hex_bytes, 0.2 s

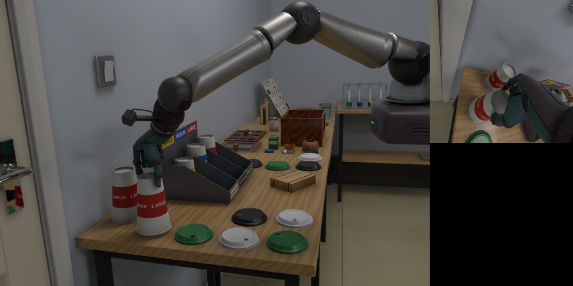R -175 289 904, 0 100 -1, -67 0 75, 37, tips 15 10 125, 15 82 125, 6 43 69, -10 41 61, -21 40 56. Base. Camera 427, -1 22 97, 100 5 0

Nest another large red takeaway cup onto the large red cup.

6E984B6B38017FF849A0D8008008007FC80D8008007FF80C7FF7FF80F800800800800800800
